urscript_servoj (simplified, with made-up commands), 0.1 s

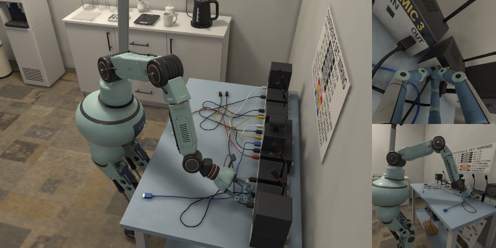R joints 35 58 92 134 48 -95, 629 -316 52, 90 -1 -44, 19 -89 42, 4, tips 0 -14 144, 2 0 140, -11 9 145. Torso joints 286. Base. Camera 596 -1158 1027, -20 76 -62, 97 25 0
servoj([0.6138, 1.0167, 1.6026, 2.3373, 0.8423, -1.6660])
rq_move(248)
set_thumb([0.000, -0.014, 0.144])
set_index([0.002, 0.000, 0.140])
set_middle([-0.011, 0.009, 0.145])
set_torso([0.286])
set_base([0.000, 0.000, 0.0000])

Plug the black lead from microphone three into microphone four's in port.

servoj([0.6164, 1.0179, 1.6086, 2.3393, 0.8490, -1.6724])
rq_move(255)
set_thumb([0.000, -0.011, 0.143])
set_index([0.000, -0.001, 0.138])
set_middle([-0.007, 0.006, 0.142])
set_base([0.000, 0.000, 0.0003])
